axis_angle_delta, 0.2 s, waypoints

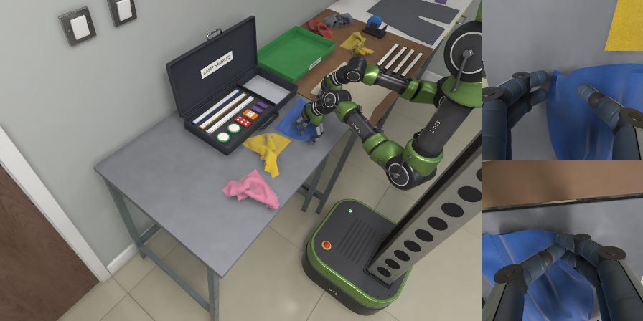R 473 -111 842, -2 0 -100, -100 -1 2, 0, tips 0 -6 145, 12 3 146, -12 4 147. L 441 89 832, -2 0 -100, 100 2 -2, 32, tips 0 24 145, 12 -24 146, -12 -24 146. Base. Camera 115 1000 1761, 37 -52 -77, -77 -63 5

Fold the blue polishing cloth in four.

right position: 0.0 0.0 0.0; thumb: 0.0 2.2 -1.3; index: 0.0 -1.6 -0.9; middle: 0.0 -1.9 -1.0
left position: -0.1 -0.3 -0.7; gripper: 2.8; thumb: 0.0 -0.1 0.0; index: 0.0 0.1 0.0; middle: 0.0 0.1 0.0
base: 0.0 0.0 0.0
